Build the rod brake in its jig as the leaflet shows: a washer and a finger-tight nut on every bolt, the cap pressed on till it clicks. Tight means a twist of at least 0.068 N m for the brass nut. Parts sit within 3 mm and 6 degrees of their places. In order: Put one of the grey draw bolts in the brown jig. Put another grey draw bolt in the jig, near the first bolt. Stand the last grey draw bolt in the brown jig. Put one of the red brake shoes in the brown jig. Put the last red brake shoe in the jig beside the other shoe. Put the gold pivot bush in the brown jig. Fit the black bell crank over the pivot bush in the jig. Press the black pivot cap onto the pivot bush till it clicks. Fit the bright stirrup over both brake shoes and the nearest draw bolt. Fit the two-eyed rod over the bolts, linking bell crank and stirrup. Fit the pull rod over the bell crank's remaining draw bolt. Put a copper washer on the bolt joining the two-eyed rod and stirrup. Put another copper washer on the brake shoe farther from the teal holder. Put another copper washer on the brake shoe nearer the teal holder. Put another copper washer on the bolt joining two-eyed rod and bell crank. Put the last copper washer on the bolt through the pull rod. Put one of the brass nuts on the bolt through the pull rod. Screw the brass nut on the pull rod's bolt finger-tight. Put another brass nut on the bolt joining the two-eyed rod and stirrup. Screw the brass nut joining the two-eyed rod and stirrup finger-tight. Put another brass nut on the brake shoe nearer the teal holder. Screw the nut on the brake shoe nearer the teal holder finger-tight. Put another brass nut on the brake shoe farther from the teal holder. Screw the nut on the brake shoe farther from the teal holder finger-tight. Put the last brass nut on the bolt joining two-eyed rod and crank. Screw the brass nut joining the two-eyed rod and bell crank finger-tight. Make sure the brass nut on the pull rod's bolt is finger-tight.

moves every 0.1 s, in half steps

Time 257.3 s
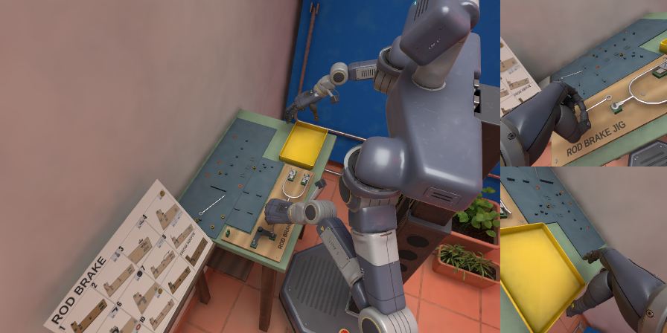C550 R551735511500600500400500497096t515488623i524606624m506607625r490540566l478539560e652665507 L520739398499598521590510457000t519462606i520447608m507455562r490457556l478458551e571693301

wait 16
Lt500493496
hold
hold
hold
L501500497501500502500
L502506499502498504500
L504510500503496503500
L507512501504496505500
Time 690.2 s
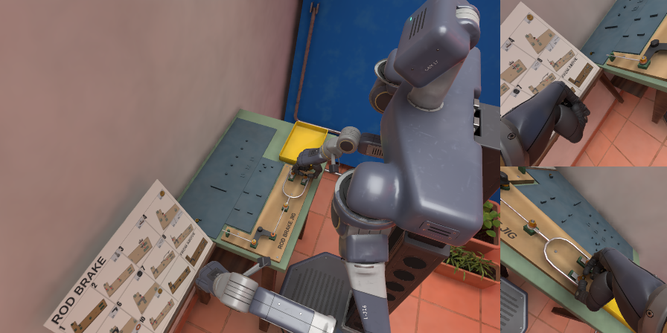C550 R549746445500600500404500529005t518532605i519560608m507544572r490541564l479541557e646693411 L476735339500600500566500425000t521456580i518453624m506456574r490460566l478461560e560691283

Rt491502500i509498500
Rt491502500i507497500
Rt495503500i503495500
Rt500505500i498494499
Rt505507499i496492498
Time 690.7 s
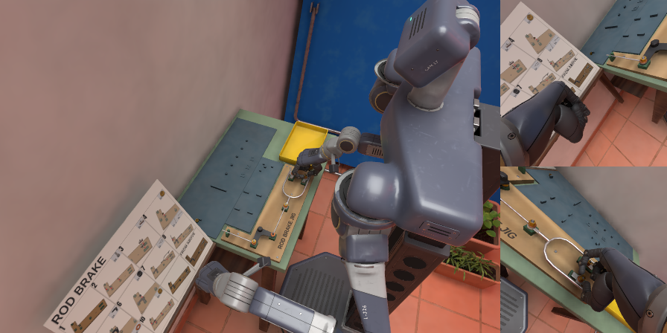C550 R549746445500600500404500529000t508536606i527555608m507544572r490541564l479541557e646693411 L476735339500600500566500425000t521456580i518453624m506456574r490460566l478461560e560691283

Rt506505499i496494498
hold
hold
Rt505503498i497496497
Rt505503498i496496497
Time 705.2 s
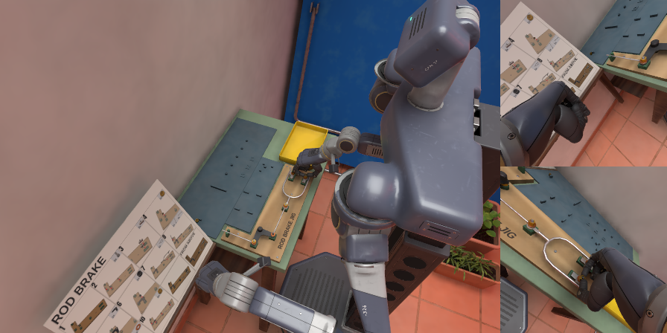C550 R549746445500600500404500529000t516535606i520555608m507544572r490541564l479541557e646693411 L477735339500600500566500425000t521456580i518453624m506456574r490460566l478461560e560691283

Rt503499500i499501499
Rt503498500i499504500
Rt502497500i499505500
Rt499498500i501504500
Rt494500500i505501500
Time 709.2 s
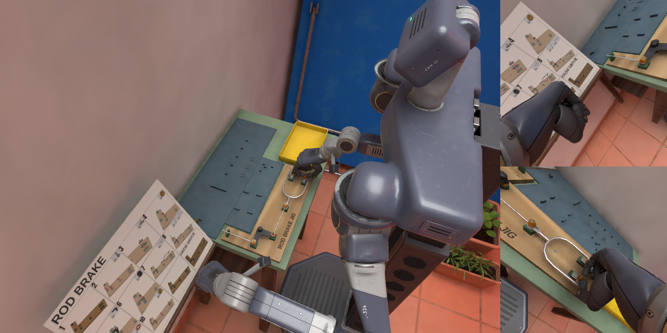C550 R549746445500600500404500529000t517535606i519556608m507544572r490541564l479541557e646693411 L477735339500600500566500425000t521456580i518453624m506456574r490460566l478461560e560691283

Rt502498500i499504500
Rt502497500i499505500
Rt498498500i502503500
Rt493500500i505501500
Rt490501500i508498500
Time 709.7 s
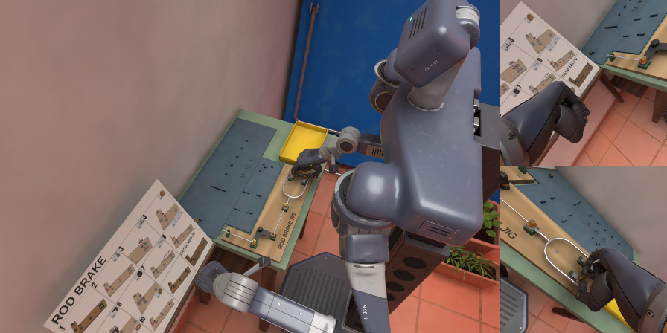C550 R549746445500600500404500529004t514533606i522560608m507544572r490541564l479541557e646693411 L476735339500600500566500425000t521456580i518453624m506456574r490460566l478461560e560691283

Rt491502500i507497500
Rt496503500i504495499
Rt501505499i499494498
Rt505507499i496493498
Rt506505499i496494498
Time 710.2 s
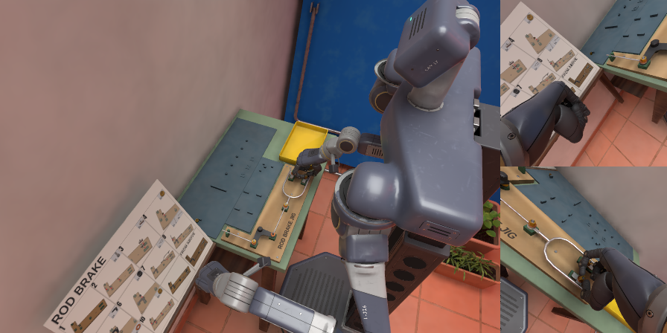C550 R548746445500600500404500529000t510538606i526554608m507544572r490541564l479541557e646693411 L476735339500600500566500425000t521456580i518453624m506456574r490460566l478461560e560691283

hold
Ri497496498
Rt504503498
Rt505503498i496496497
Rt506503497i496496497
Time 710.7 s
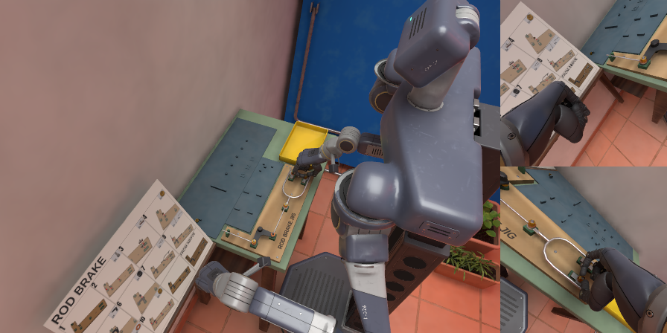C550 R548746445500600500404500529000t513536606i523555608m507544572r490541564l479541557e646693411 L476736339500600500566500425000t521456580i518453624m506456574r490460566l478461560e560691283

Rt506504497i496496497
Rt506505497
hold
Rt502499500i499501500
Rt502499500i500503500
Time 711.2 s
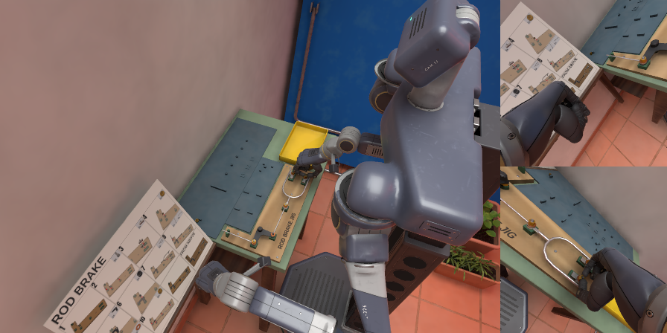C550 R549746445500600500404500529001t517535606i519556608m507544572r490541564l479541557e646693411 L477735339500600500566500425000t521456580i518453624m506456574r490460566l478461560e560691283

Rt501497500i499505500
Rt500498500i501504500
Rt495499500i504502500
Rt492501500i508499500
Rt490502500i508496500
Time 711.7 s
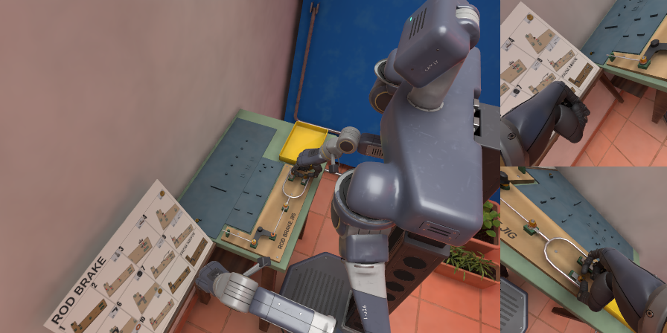C550 R549746445500600500404500529004t514533606i523560608m507544572r490541564l479541557e646693411 L476735339500600500566500425000t521456580i518453624m506456574r490460566l478461560e560691283

Rt494503500
Rt499504500i500495499
Rt504506499i497493498
Rt505507499i496493498
Rt504504499
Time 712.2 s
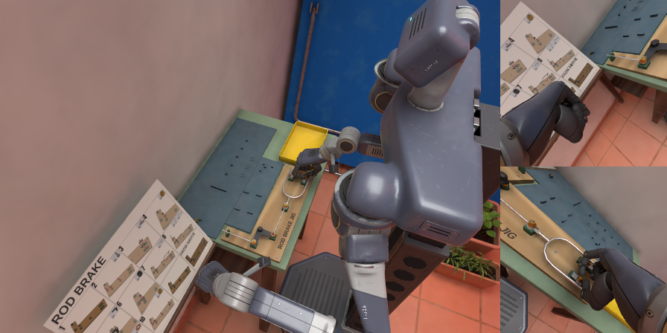C550 R548746445500600500404500529000t510538606i526554608m507544572r490541564l479541557e646693411 L476735339500600500566500425000t521456580i518453624m506456574r490460566l478461560e560691283

Rt504503499i496496498
Rt505503498
Rt505503498i496496497
Rt506503498i497496497
Ri497496497
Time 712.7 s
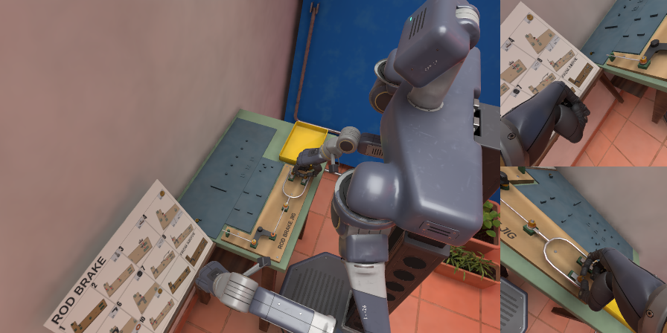C550 R549746445500600500404500529000t514536607i522555609m507544572r490541564l479541557e646693411 L476735339500600500566500425000t521456580i518453624m506456574r490460566l478461560e560691283

Rt506504497
hold
Ri499496497
Rt502499500i499502499
Rt502498500i499505499
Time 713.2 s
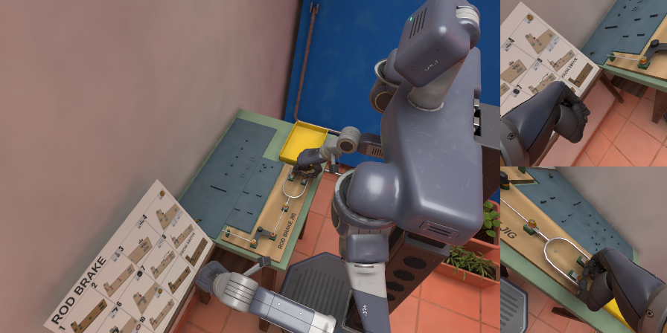C550 R549746445500600500404500529001t518535606i519557608m507544572r490541564l479541557e646693411 L477735339500600500566500425000t521456580i518453624m506456574r490460566l478461560e560691283

Rt501497500
Rt497498500i502503500
Rt492500500i506500500
Rt490502500i509497500
Rt492503500i507496500
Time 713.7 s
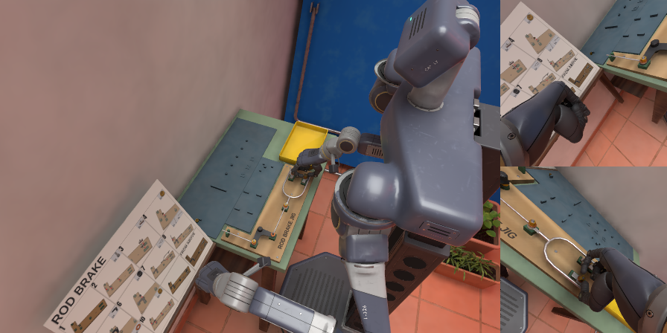C550 R549746445500600500404500529003t510534606i526559608m507544572r490541564l479541557e646693411 L476735339500600500566500425000t521456580i518453624m506456574r490460566l478461560e560691283

Rt497503500i503495500
Rt502505500i498494499
Rt505507499i496493498
Rt505505499i496495498
hold
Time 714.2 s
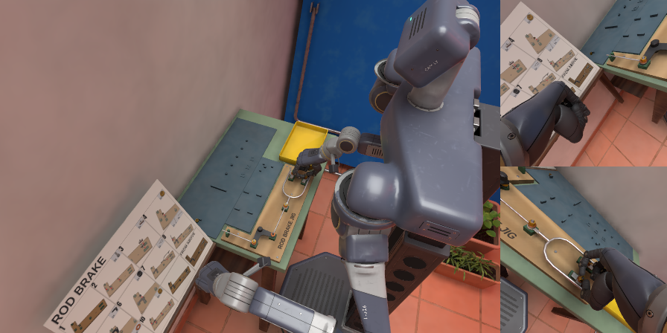C550 R549746445500600500404500529000t510538606i525554608m507544572r490541564l479541557e646693411 L476735339500600500566500425000t521456580i518453624m506456574r490460566l478461560e560691283

Rt505503498
Ri496496497
Rt506503498
Rt506503498
Rt506504497i497496497
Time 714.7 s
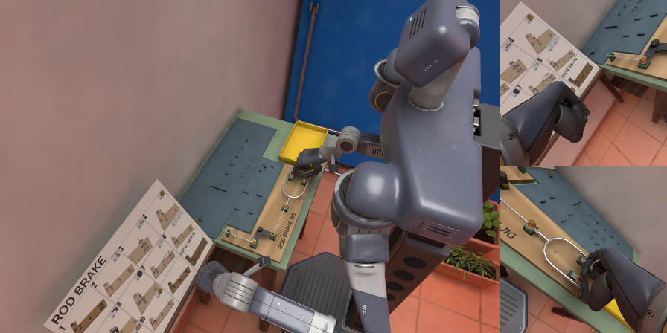C550 R549746445500600500404500529000t514535607i521555608m507544572r490541564l479541557e646693411 L476735339500600500566500425000t521456580i518453624m506456574r490460566l478461560e560691283

R502502499t506505497
hold
Rt502499500i499501500
Rt502498500i500504500
Rt501497500i499505500
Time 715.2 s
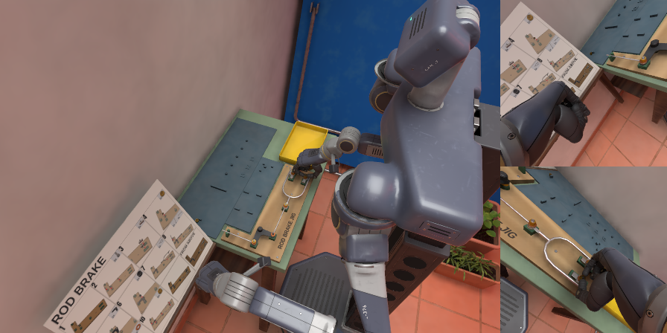C550 R549746445500600500404500528002t518534606i518558608m507544572r490541564l479541557e646693411 L477735339500600500566500425000t521456580i518453624m506456574r490460566l478461560e560691283

Rt499498500i501504500
Rt495499500i505501500
Rt491501500i508498500
Rt490502500i508496500
Rt494503500i504495500
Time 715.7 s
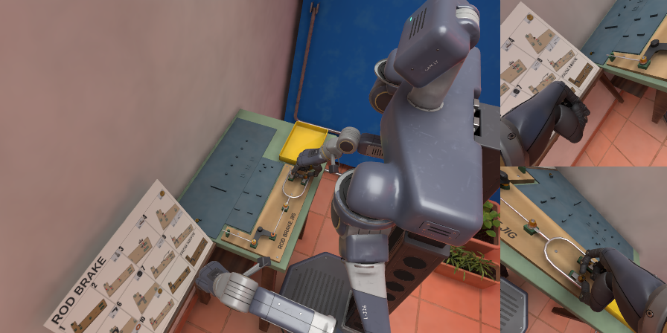C550 R549746445500600500404500529002t509534606i527558608m507544572r490541564l479541557e646693411 L477735339500600500566500425000t521456580i518453624m506456574r490460566l478461560e560691283

Rt500505499i500494499
Rt504507499i496493498
Rt505507499i496494498
Rt505504499
Rt505503499
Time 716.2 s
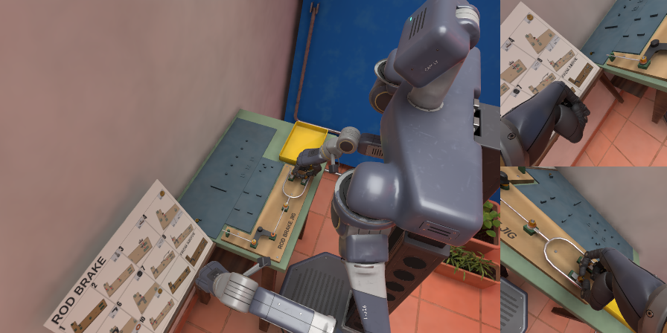C550 R549746445500600500404500529000t510538606i525554608m507544572r490541564l479541557e646693411 L476735339500600500566500425000t521456580i518453624m506456574r490460566l478461560e560691283

Ri497496497
Rt506502498i496496497
hold
Rt507503498i497496497
Rt507503498i498497498
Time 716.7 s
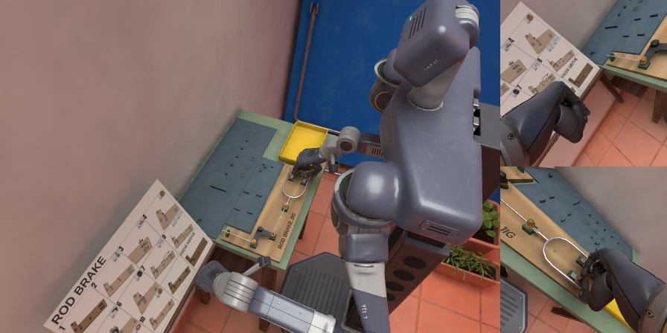C550 R549746446500600500404500529000t513536606i521555608m507544572r490541564l479541557e646693411 L476735339500600500566500425000t521456580i518453624m506456574r490460566l478461560e560691283

hold
Rt506504498
Rt504498500i499503500
Rt504497500i499505500
Rt502497500i499505500
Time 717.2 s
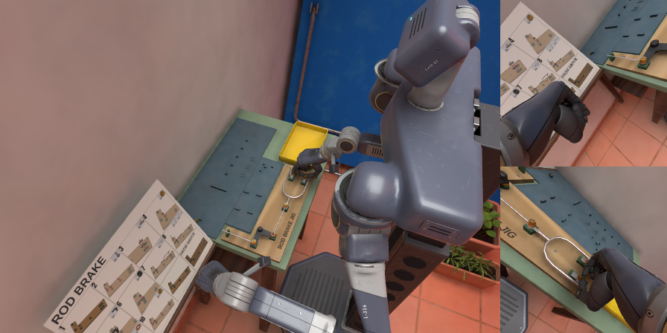C550 R549746445500600500404500528003t518533606i519559608m507544572r490541564l479541557e646693411 L477735339500600500566500425000t521456580i518453624m506456574r490460566l478461560e560691283

Rt497499500i503503500
Rt492500500i507499500
Rt490502500i509497500
Rt493503500i506496500
Rt498504499i501495499
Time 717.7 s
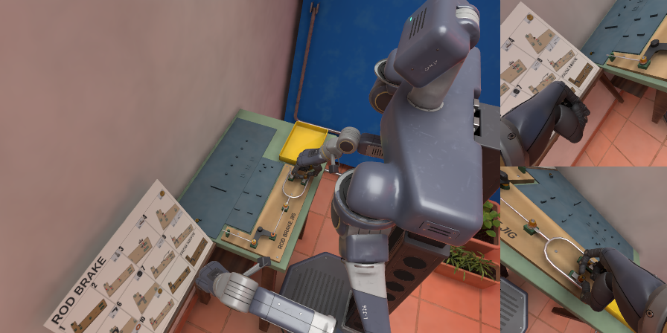C550 R549746445500600500404500529001t509535606i528557608m507544572r490541564l479541557e646693411 L477735339500600500566500425000t521456580i518453624m506456574r490460566l478461560e560691283

Rt503506499i497494498
Rt505507498i496493497
Rt505504499
Ri497496498
Ri496496498
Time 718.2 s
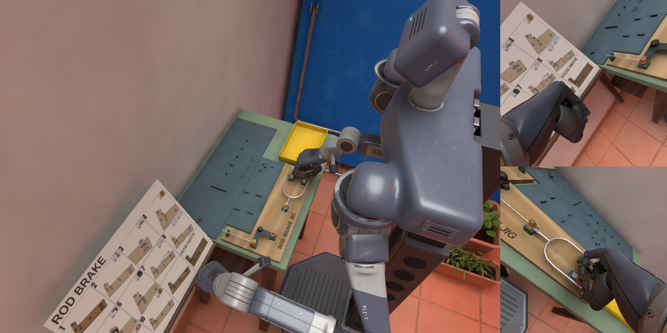C550 R549746445500600500404500529000t511537606i525554608m507544572r490541564l479541557e646693411 L477735339500600500566500425000t521456580i518453624m506456574r490460566l478461560e560691283

Rt505503498
Rt505503498i496496498
Rt506503497
Ri497496497
Rt505504498
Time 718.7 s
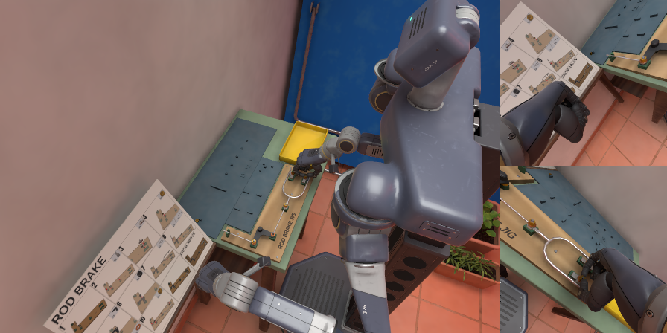C550 R549746445500600500404500529000t515535606i520555608m507544572r490541564l479541557e646693411 L477735339500600500566500425000t521456580i518453624m506456574r490460566l478461560e560691283

Rt505505498
Rt503499500i499501500
Rt502498500i499504500
Rt501497500i499505500
Rt498498500i502504500
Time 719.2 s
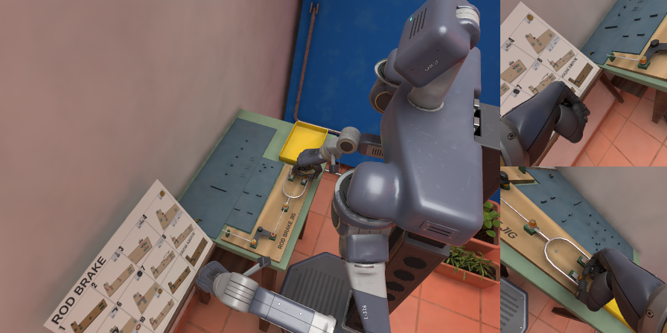C550 R549746445500600500404500528004t518533606i518559608m507544572r490541564l479541557e646693411 L477735339500600500566500425000t521456580i518453624m506456574r490460566l478461560e560691283

Rt494500500i506501500
Rt491502500i509498500
Rt491502500i507496500
Rt496503500i503495499
Rt501505499i498494498
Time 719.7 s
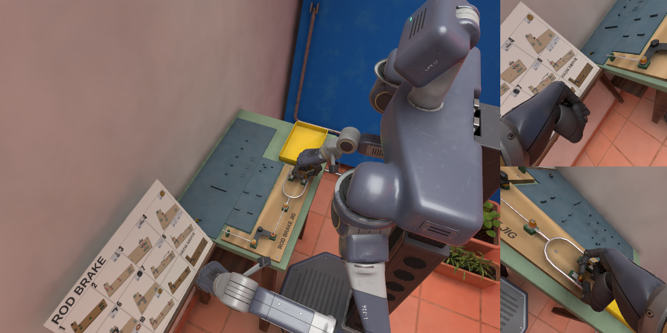C550 R549746445500600500404500529000t508535606i527556608m507544572r490541564l479541557e646693411 L477735339500600500566500425000t521456580i518453624m506456574r490460566l478461560e560691283

Rt505507499i496493498
Rt505505499
Rt504503499
Rt505503499i497496498
hold
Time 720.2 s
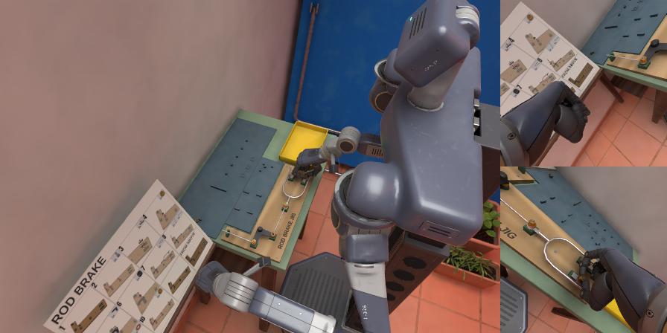C550 R549746445500600500404500529000t511537606i525554608m507544572r490541564l479541557e646693411 L476735339500600500566500425000t521456580i518453624m506456574r490460566l478461560e560691283

Rt505503498i496496497
Rt505503498i496496497
Rt506504497
Ri498496497
Rt505505498
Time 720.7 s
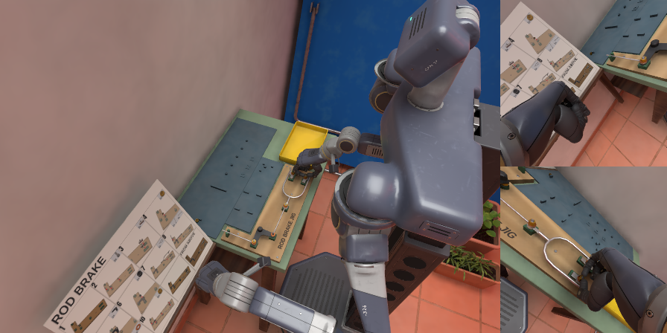C550 R549746445500600500404500529000t516535606i519555608m507544572r490541564l479541557e646693411 L477735339500600500566500425000t521456580i518453624m506456574r490460566l478461560e560691283

Rt503499500i499501500
Rt503498500i499503500
Rt502497500i499505500
Rt499498500i500504500
Rt495499500i504502500
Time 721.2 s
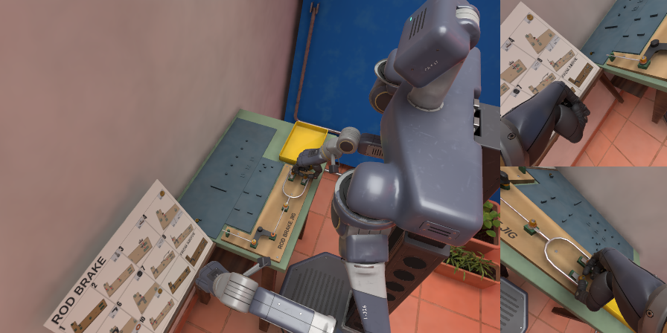C550 R549746445500600500404500529005t518532606i519560608m507544572r490541564l479541557e646693411 L476735339500600500566500425000t521456580i518453624m506456574r490460566l478461560e560691283

Rt492501500i508499500
Rt491502500i509496500
Rt494503500i505496500
Rt498504500i500494499
Rt503506499i496493498
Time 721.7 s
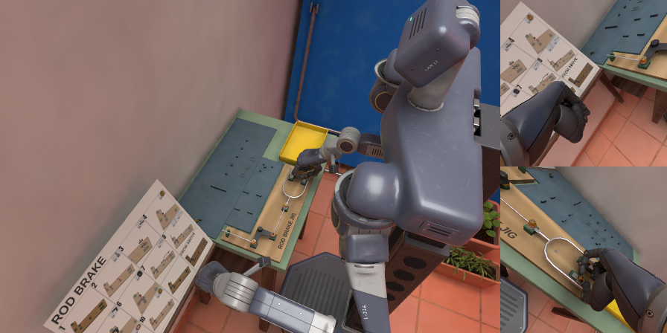C550 R549746445500600500404500529000t509536606i527555608m507544572r490541564l479541557e646693411 L476735339500600500566500425000t521456580i518453624m506456574r490460566l478461560e560691283

Rt505507498i496493497
Rt505504499
Ri497496498
Rt505503498
Rt505503498i496496497
